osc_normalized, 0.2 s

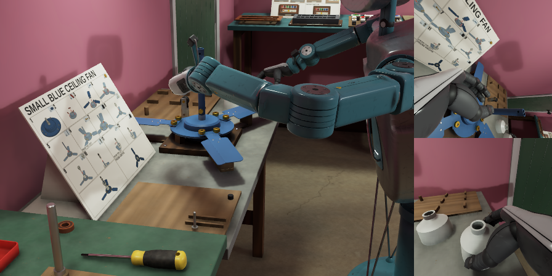R 564 -490 32, 36 61 -71, 87 -50 0, 74, tips 15 4 124, 24 92 126, 6 94 125. L 670 147 255, 0 -100 0, -82 0 57, 17, tips 15 -31 124, 24 -63 125, 6 -63 126. Base. Camera 288 1520 616, 22 -91 -36, -97 -23 -2

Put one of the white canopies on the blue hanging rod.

[0.001, 0.000, 0.056, 0.000, 0.000, 0.000, -0.23, 0.000, 0.000, 0.000, 0.000, 0.000, 0.000, 0.000, 0.000, 0.000, 0.000, 0.000, 0.000, 0.000, 0.000, 0.000, 0.66, 0.000, 0.000, 0.000, 0.000, 0.000, 0.000, 0.000, 0.000, 0.000, 0.000, 0.000, 0.000]
